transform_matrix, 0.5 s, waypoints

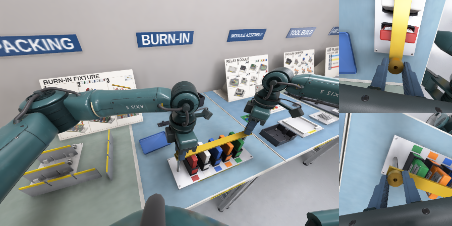R 422 -359 135, 0 1 -100, -76 65 1, 25. L 344 -66 135, -1 0 -100, -99 -14 1, 25. Base. Camera 115 -8 484, 78 -8 -62, -10 -100 0
right matrix: -0.652 -0.758 -0.002 0.422 -0.758 0.652 0.005 -0.359 -0.002 0.005 -1.000 0.135; gripper: 0.025
left matrix: 0.143 -0.990 -0.012 0.344 -0.990 -0.143 -0.003 -0.066 0.001 0.012 -1.000 0.135; gripper: 0.025
base: 0.000 0.000 0.000

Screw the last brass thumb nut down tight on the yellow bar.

right matrix: -0.664 -0.747 -0.005 0.423 -0.747 0.664 -0.002 -0.361 0.005 0.002 -1.000 0.135; gripper: 0.035
left matrix: 0.127 -0.992 -0.012 0.345 -0.992 -0.127 -0.007 -0.066 0.005 0.013 -1.000 0.135; gripper: 0.035
